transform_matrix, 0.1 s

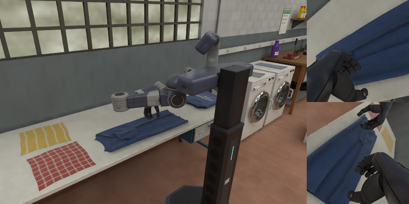R 421 -110 984, 28 -6 -96, -5 100 -8, 47, tips 14 16 125, 21 77 125, 4 78 125, -12 78 122, -27 80 109. L 341 156 942, -26 -5 -96, -95 -20 26, 47, tips 15 -16 124, 21 -78 125, 4 -78 125, -13 -78 122, -28 -80 109. Base. Camera -665 955 1611, 72 -57 -40, -62 -79 0
right matrix: -0.959 -0.055 0.280 0.421 -0.073 0.996 -0.057 -0.110 -0.275 -0.075 -0.958 0.984; gripper: 0.047; thumb: 0.014 0.016 0.125; index: 0.021 0.077 0.125; middle: 0.004 0.078 0.125; ring: -0.012 0.078 0.122; little: -0.027 0.080 0.109
left matrix: 0.203 -0.945 -0.257 0.341 -0.979 -0.195 -0.054 0.156 0.001 0.262 -0.965 0.942; gripper: 0.047; thumb: 0.015 -0.016 0.124; index: 0.021 -0.078 0.125; middle: 0.004 -0.078 0.125; ring: -0.013 -0.078 0.122; little: -0.028 -0.080 0.109
base: 0.000 0.000 0.000

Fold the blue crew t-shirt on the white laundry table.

right matrix: -0.982 -0.052 0.181 0.396 -0.061 0.997 -0.041 -0.125 -0.178 -0.051 -0.983 0.966; thumb: 0.015 0.016 0.125
left matrix: 0.203 -0.945 -0.257 0.341 -0.979 -0.195 -0.055 0.156 0.001 0.263 -0.965 0.942; little: -0.027 -0.081 0.109
